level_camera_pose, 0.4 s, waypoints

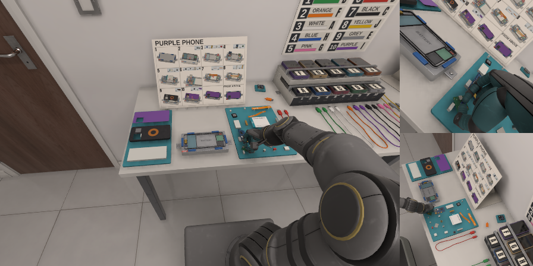R 177 530 401, -16 98 -8, -19 5 98, 0, tips 15 29 90, 16 45 92, 5 36 58. Base. Head -5 48. Camera 556, 0 74 67, 100 0 0
R544633350484598492481505598000t500500500i500500500m500500500 B500500500 E500500

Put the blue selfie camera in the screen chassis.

R521629352491598484431505573000t500503499i500497498m500500501 E499500
